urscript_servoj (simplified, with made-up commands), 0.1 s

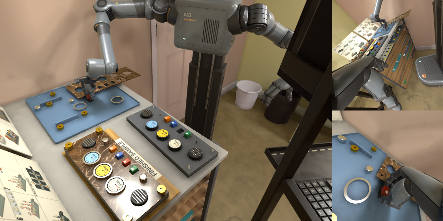R joints 47 84 -76 112 64 -95 161, 445 -456 916, 0 0 -100, -43 -90 0, 24, tips 17 26 124, 25 68 125, 6 65 125, -13 40 67. L joints -56 34 50 143 100 -89 -65, 201 400 1002, 0 0 -100, -50 87 0, 96, tips 17 13 122, 29 -106 123, 6 -107 125, -18 -107 121. Torso joints 738. Base. Camera 1136 294 1533, -73 -33 -60, -43 90 1
right: servoj([0.8160, 1.4579, -1.3321, 1.9533, 1.1208, -1.6547, 2.8072])
right: rq_move(192)
right: set_thumb([0.017, 0.026, 0.124])
right: set_index([0.025, 0.068, 0.125])
right: set_middle([0.006, 0.065, 0.125])
right: set_ring([-0.013, 0.040, 0.067])
left: servoj([-0.9857, 0.5875, 0.8766, 2.5022, 1.7466, -1.5478, -1.1383])
left: rq_move(0)
left: set_thumb([0.017, 0.013, 0.122])
left: set_index([0.029, -0.106, 0.123])
left: set_middle([0.006, -0.107, 0.125])
left: set_ring([-0.018, -0.107, 0.121])
set_torso([0.738])
set_base([0.000, 0.000, 0.0000])

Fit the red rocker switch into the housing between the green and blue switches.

right: servoj([0.8156, 1.4592, -1.3320, 1.9547, 1.1198, -1.6539, 2.8075])
right: rq_move(214)
right: set_thumb([0.017, 0.030, 0.124])
right: set_index([0.025, 0.063, 0.125])
right: set_middle([0.006, 0.059, 0.125])
right: set_ring([-0.013, 0.041, 0.067])
